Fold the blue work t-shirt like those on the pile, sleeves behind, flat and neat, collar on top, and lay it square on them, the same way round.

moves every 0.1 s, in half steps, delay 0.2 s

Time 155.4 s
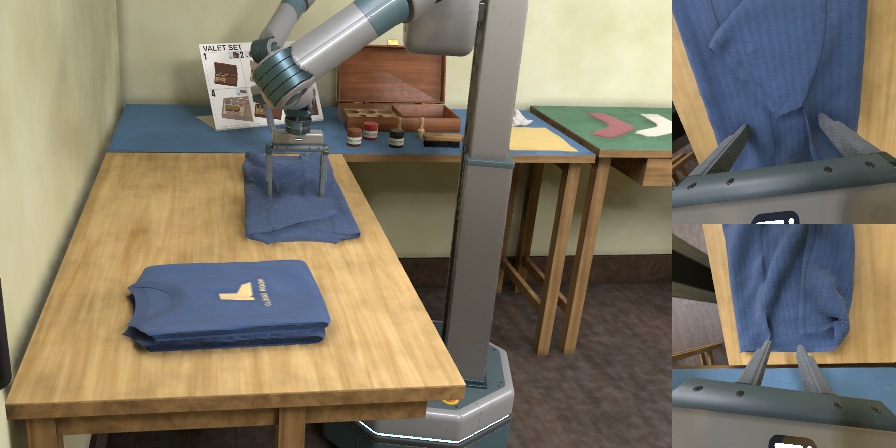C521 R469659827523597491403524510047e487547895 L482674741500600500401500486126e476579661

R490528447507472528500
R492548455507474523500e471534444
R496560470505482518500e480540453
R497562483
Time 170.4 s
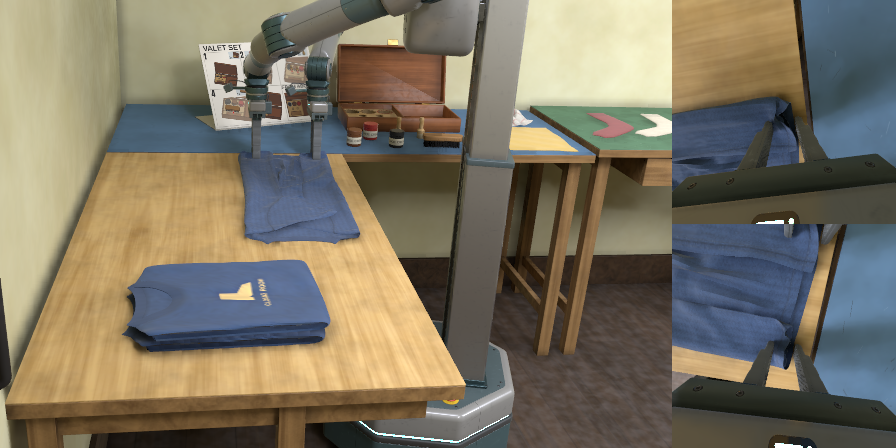C521 R493674832501600494486506599037e510567909 L447674827501600494487506599042e471571757

R503506495502500501496 L502504490500500500496
R503506493 L503504488
R503506495502500501496 L503504488501500498495
R503506493
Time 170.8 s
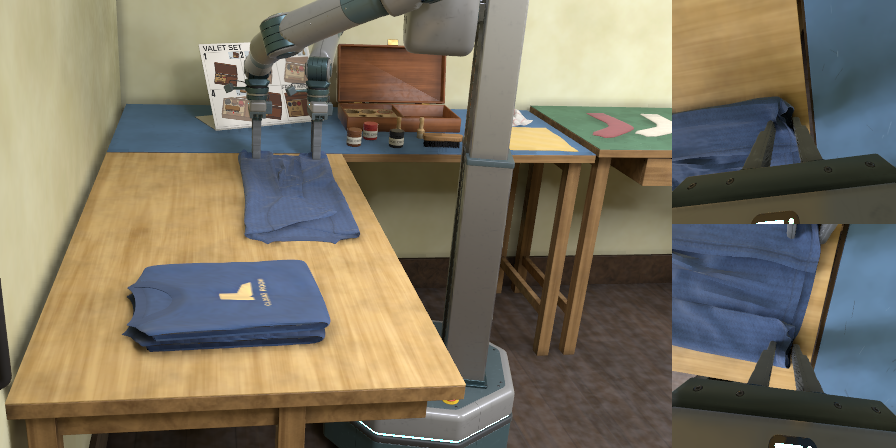C521 R493674831501600494486506599030e509567908 L447674826500600494486505599033e470571756

R503506493502500501496 L502504490501498498495
R503506493 L503504488500500500500
R503506493502500501496 L503504488500500500495
R503506493 L503504488
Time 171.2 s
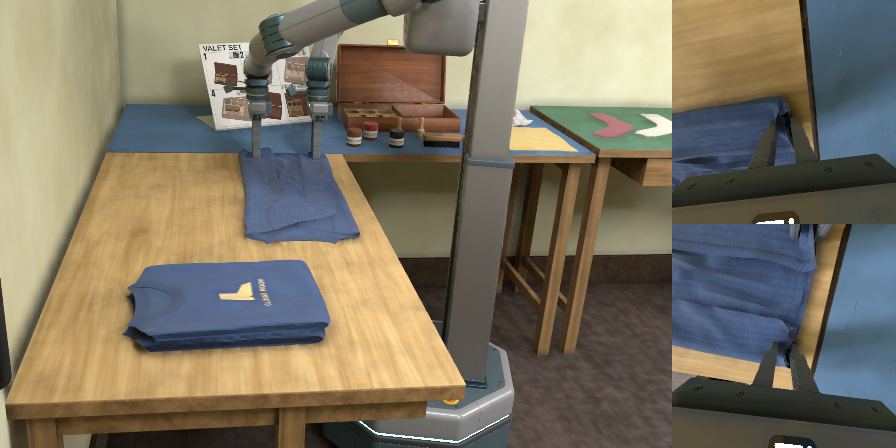C521 R493674830501600494486506599022e509567908 L448674825501600495486506599024e469571755

R503506493503500499496 L503504488502500501495
R503506493 L503504488
R503506493500502500495 L503504488500500500494
R503506493500500500500 L503504488
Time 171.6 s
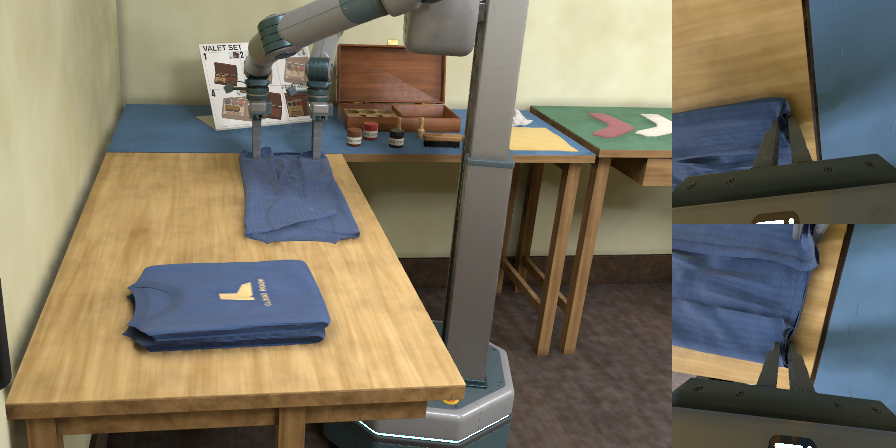C521 R493674830500600494486506599015e508568907 L448674824500600495487505599016e469571753

R503506493500500500494e493502492 L503504488500498500494
R503506493500500500494 L503504488500498500494
R503506493
hold
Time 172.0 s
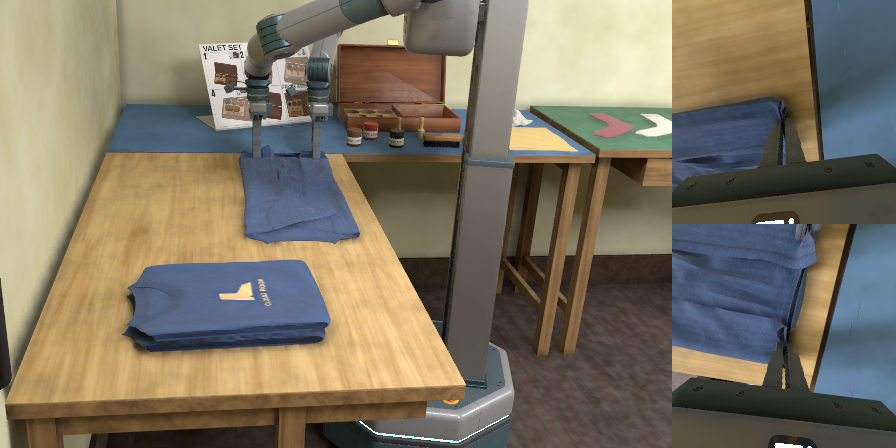C521 R493674829501600494486506599005e508568906 L448674824500600495487505599006e468571752

hold
R504506497500500500490 L502504492500500500490
hold
hold
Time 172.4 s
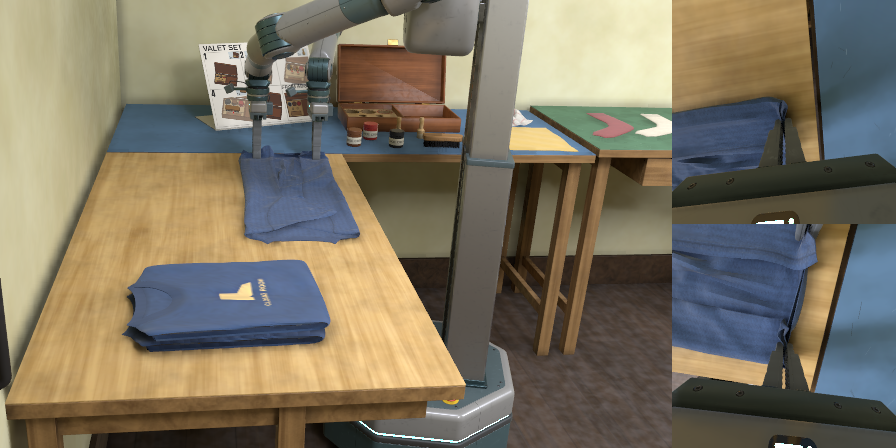C521 R493673828501600494486506599005e507568906 L448674823500600495486505599006e468571751

hold
hold
R504500497502500501500 L502500492
R504494495 L502492492
R503482493 L501480489501500498500
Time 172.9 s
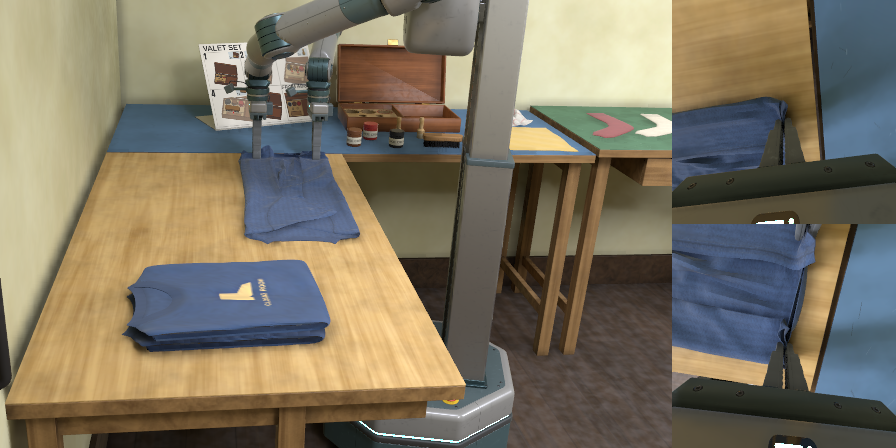C521 R493673828501600494486506599004e507568906 L448674823500600495486505599005e467571751

R504470491503500499500 L501468489503500499500
R504458491504500500500 L501456487504500500500
R503448488 L503448488e475466473
R503444488506500501500 L504444486504500500500
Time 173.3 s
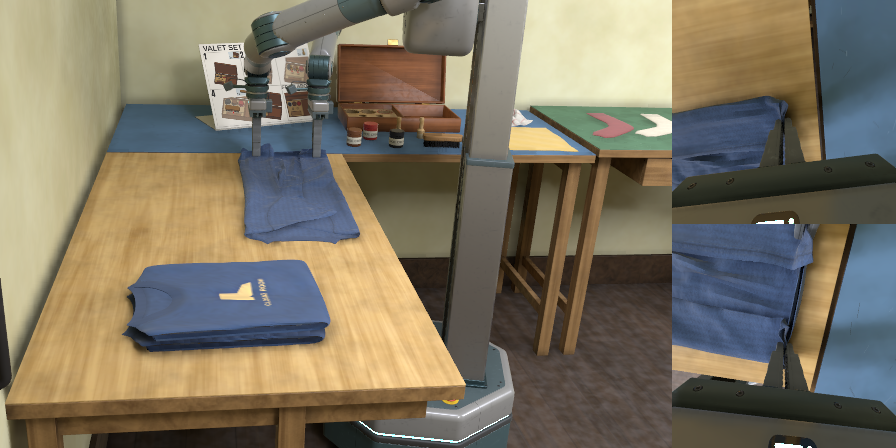C521 R494671828501600495486505599004e507568906 L448671822501600496486504599005e466570749

R503442488 L501442487504500500500
R504448491504500500500e478474494 L503448488
R502454492504500500500 L502452490504500502500
R503464493 L502462490
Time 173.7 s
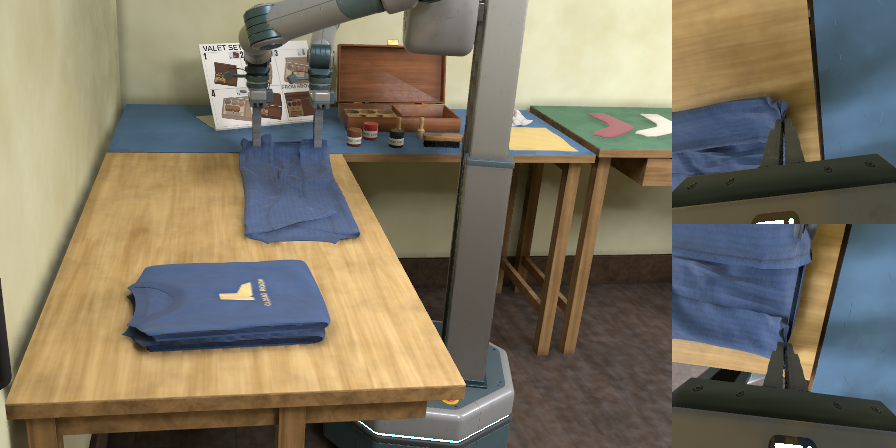C521 R494662826500600498486502599004e504565905 L448662820500600498486502599004e461564743

R503472495 L502470492502500501500
R503482495502500501500
R502490496
hold
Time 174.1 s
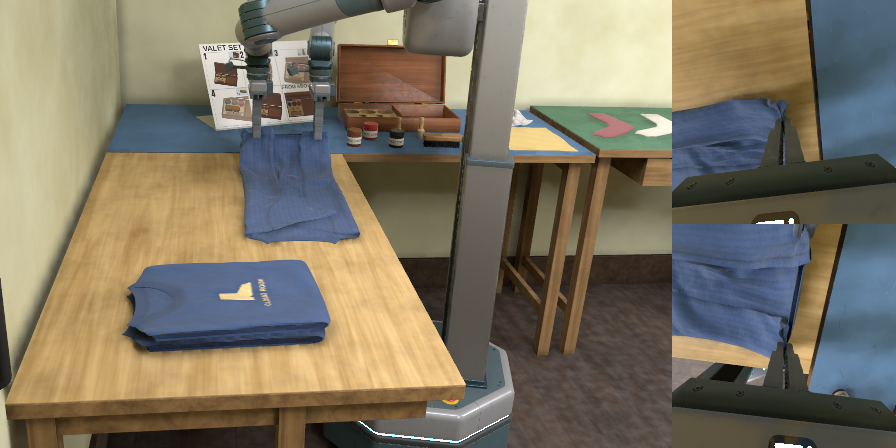C521 R494656825500600499486501599004e502561905 L448656819500600500486500599004e459561740

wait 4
R502498496
hold
hold
R503490495502500501500 L503488495502500501500
R504478491506500501500 L502478490504500502500
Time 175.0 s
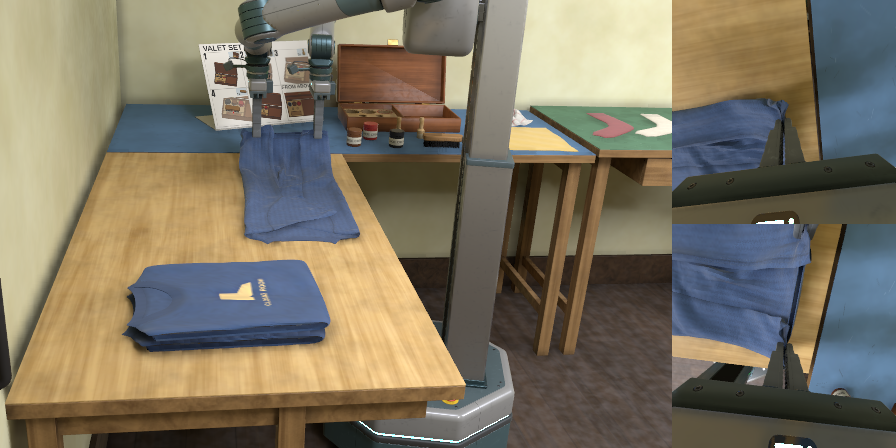C521 R494656825500600500486500599004e501561904 L448656819500600500486500599004e458560739

R504464482508500502500 L503462484506500501500
R505452476513500501500 L504450478506500501500
R505440469515500500500 L504438469509500500500e476462447
R507430461517500501500 L507430461511500501500
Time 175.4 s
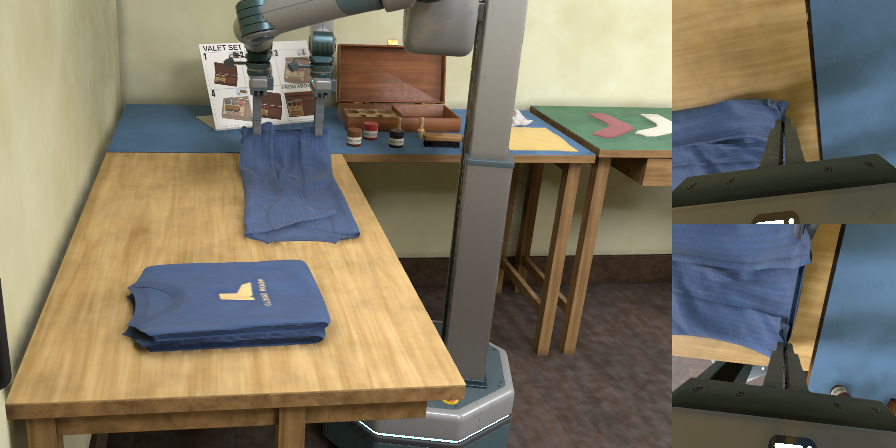C521 R494652823499600502486498599004e499561903 L448652818499600502486498599004e457559737

R509424458519500502500 L508424455511500501500
R509424453521500503500 L509424453513500501500
R508424451522500504500e417474398 L508424451513500501500
R508426449523498502500e418470387 L509426447515500500500
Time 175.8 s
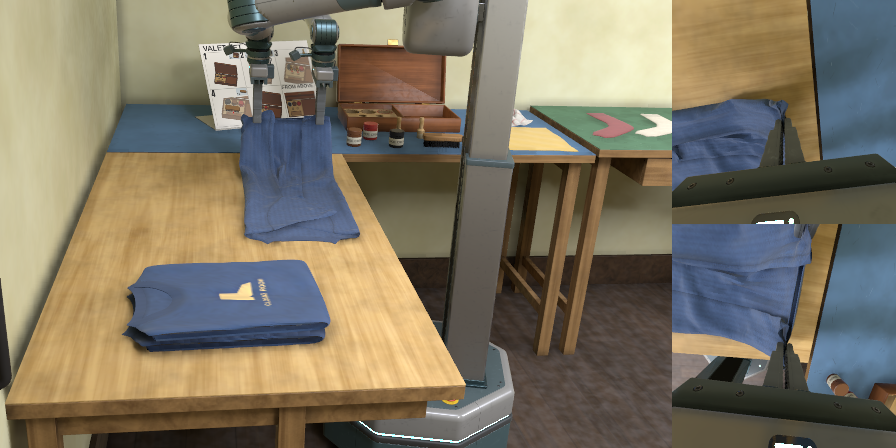C521 R495642818498599511487489598004e490559894 L449642812499600507486493599004e453552726

R510428445523498502500e419458376 L510428445517500501500
R510430441523500502500e417434365 L510430441517500501500
R512434437523500502500e419408352 L512434437519500502500
R512438435525500503500e426390336 L511438434519500502500
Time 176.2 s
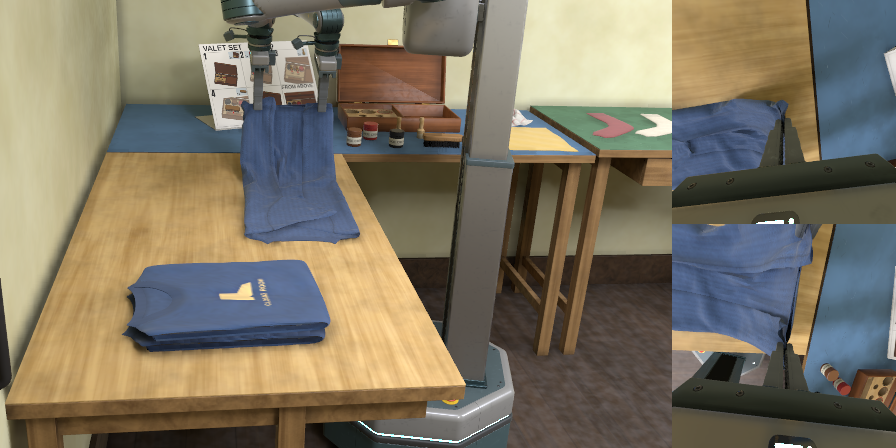C521 R496630809497597523486477596004e477554876 L450630804497599516486484598004e450546712

R512444433527500504500e441396333 L512444433521500503500
R512448433527500504500e460414334 L512448431521500503500
R512456437525500503500e477430350 L511456434519500502500
R512462442522500504500e486436368 L510462441517500501500
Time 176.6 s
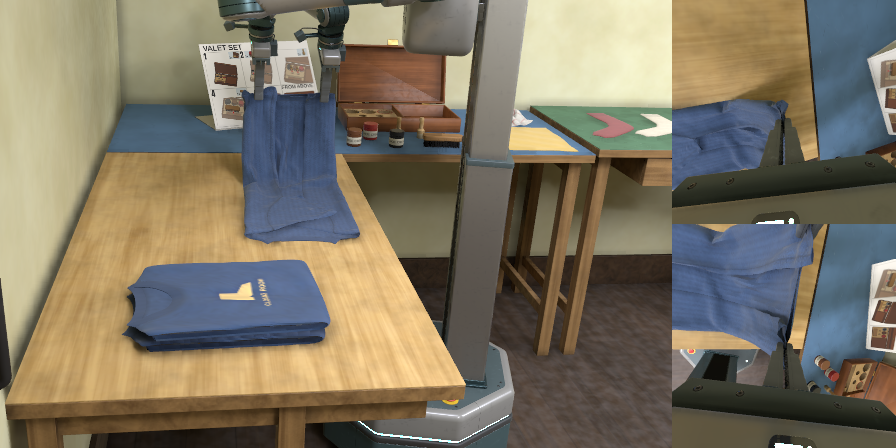C521 R497620799495593536487463592004e465539850 L452620793496596526487473595004e451542695

R510472454516500503500e496450395 L509472453513500501500
R509482467513500501500 L509482467511500501500
R505488480 L507488481
hold
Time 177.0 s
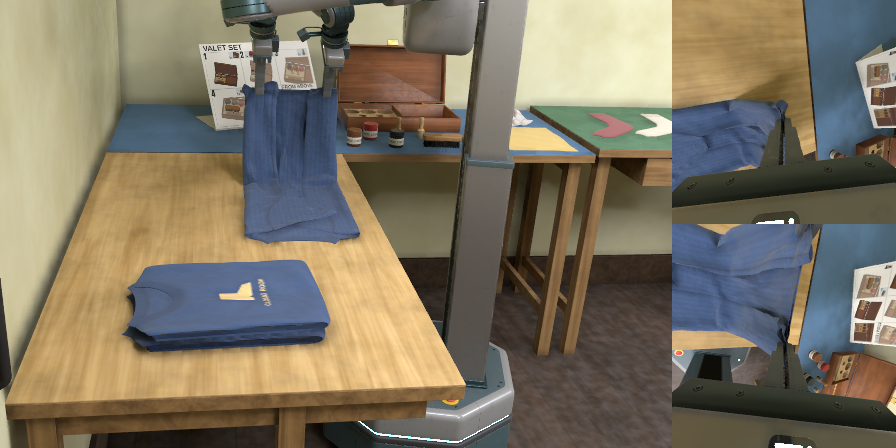C521 R499615790493588547488452587004e462528827 L453615784495594535487465593004e454540678

hold
hold
hold
hold
